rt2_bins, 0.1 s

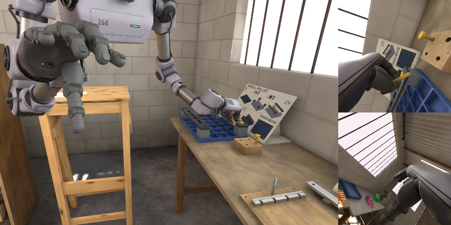R 484 -289 425, 83 -5 -56, 56 16 81, 96, tips 15 -12 123, 26 105 124, 5 106 125, -16 106 122, -40 102 103. L 244 566 141, -26 59 -76, -66 -69 -30, 5, tips 15 -38 124, 21 -57 125, 5 -58 125, -12 -42 56, -28 -39 52. Base. Camera 722 -386 482, -68 67 -31, 69 72 3

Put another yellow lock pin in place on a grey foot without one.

0 128 128 128 128 128 128 0 128 128 128 128 128 128 128 128 128 128 128 128 128 128 128 117 117 136 140 143 111 255 128 128 128 128 128 128 128 128 128 128 128 128 128 128 128 128 128 128
